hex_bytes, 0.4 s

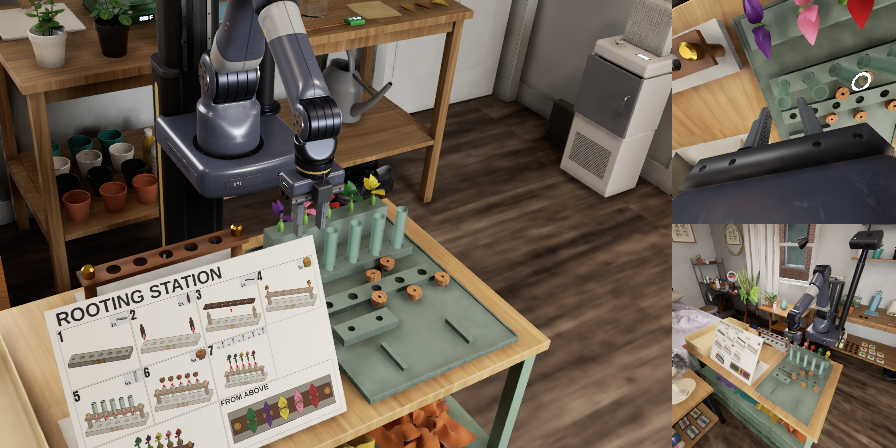R 23 872 1226, 0 100 0, 84 0 54, 39. Base. Camera 1019, 5 58 82, 100 -8 0

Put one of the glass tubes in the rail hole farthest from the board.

8097F189480180281DA5A800800800
